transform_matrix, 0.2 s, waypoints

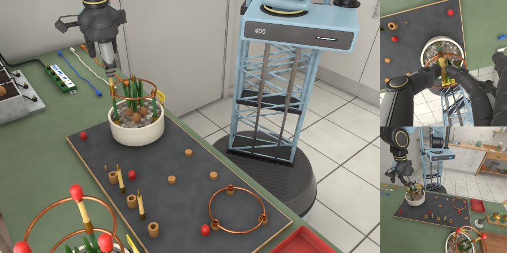R 534 -413 269, -9 -5 -99, -76 -64 10, 2, tips 0 -15 174, 30 95 177, 0 10 177, -30 95 176. Camera 1207 55 684, -74 -26 -62, -32 95 -1
matrix: 0.639 -0.764 -0.089 0.534 -0.769 -0.637 -0.053 -0.413 -0.017 0.102 -0.995 0.269; gripper: 0.002; thumb: 0.000 -0.015 0.174; index: 0.030 0.095 0.177; middle: 0.000 0.010 0.177; ring: -0.030 0.095 0.176

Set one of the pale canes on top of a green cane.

matrix: 0.640 -0.764 -0.087 0.535 -0.769 -0.637 -0.054 -0.414 -0.015 0.101 -0.995 0.255; gripper: 0.000; thumb: 0.000 0.022 0.150; index: 0.030 0.095 0.176; middle: 0.000 -0.045 0.131; ring: -0.030 0.096 0.176
